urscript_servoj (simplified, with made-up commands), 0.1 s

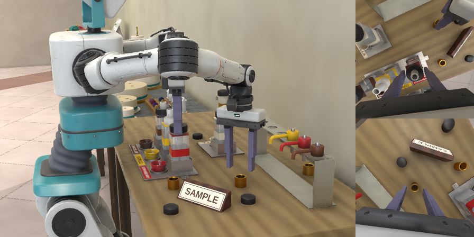R joints 113 58 -123 108 -82 74 1, 437 -305 885, 0 0 -100, -70 71 0, 56. L joints 95 -11 -84 93 95 -95 -91, 297 -130 965, 0 0 -100, -25 -97 0, 65. Torso joints 341. Base. Camera -25 -1520 1364, 22 94 -25, 97 -23 -3
right: servoj([1.9703, 1.0118, -2.1504, 1.8791, -1.4398, 1.2875, 0.0122])
right: rq_move(144)
left: servoj([1.6591, -0.1871, -1.4596, 1.6146, 1.6643, -1.6632, -1.5812])
left: rq_move(126)
set_torso([0.341])
set_base([0.000, 0.000, 0.0000])

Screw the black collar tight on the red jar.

right: servoj([1.9690, 1.0116, -2.1511, 1.8794, -1.4413, 1.2857, 0.0130])
left: servoj([1.6698, -0.1851, -1.4703, 1.6144, 1.6747, -1.6495, -1.1249])
set_torso([0.342])
